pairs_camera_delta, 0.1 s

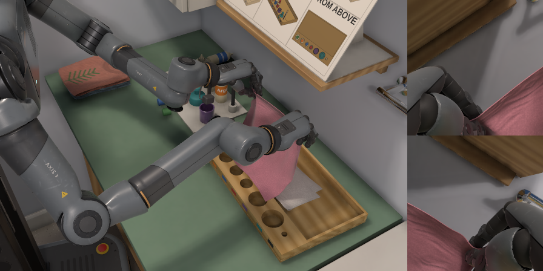R 231 2 1125, 43 33 84, 74 -67 -11, 0, tips 21 51 120, 25 60 127, 6 37 119, -13 48 121. L 141 -116 1246, 55 50 67, -74 67 11, 0, tips 15 -40 124, 24 -49 124, 6 -50 125, -13 -47 121. Camera 991, -1 -72 -69

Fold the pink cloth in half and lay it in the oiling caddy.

R: position x=+11 y=+0 z=+8 rotation rx=+0.4 ry=+0.6 rz=-0.6 grip=+1 thumb thumb_x=+1 thumb_y=+25 thumb_z=-15 index index_x=-3 index_y=-35 index_z=-16 middle middle_x=+0 middle_y=+0 middle_z=+0 ring ring_x=+0 ring_y=+0 ring_z=+0 | L: position x=+12 y=-1 z=+8 rotation rx=+0.3 ry=+0.6 rz=-0.6 thumb thumb_x=+8 thumb_y=-38 thumb_z=-21 index index_x=-2 index_y=+22 index_z=-12 middle middle_x=+0 middle_y=+12 middle_z=-7 ring ring_x=+0 ring_y=+0 ring_z=+0
